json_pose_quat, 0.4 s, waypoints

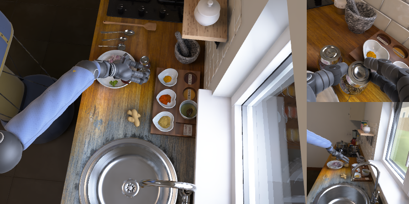R 863 -36 1007, 67 37 -64, 61 -76 20, 33, tips 0 -29 176, 15 20 176, -15 33 179. Base. Camera 944 -640 2214, -1 35 -94, 100 9 2
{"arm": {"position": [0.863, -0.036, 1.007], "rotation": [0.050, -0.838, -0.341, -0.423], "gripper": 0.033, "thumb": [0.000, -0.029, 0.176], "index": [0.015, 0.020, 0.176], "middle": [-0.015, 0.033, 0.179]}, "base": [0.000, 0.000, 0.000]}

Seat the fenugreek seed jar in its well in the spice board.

{"arm": {"position": [0.914, -0.047, 1.058], "rotation": [0.004, -0.867, -0.258, -0.426], "gripper": 0.018, "thumb": [0.000, -0.019, 0.173], "middle": [-0.015, 0.018, 0.175]}}
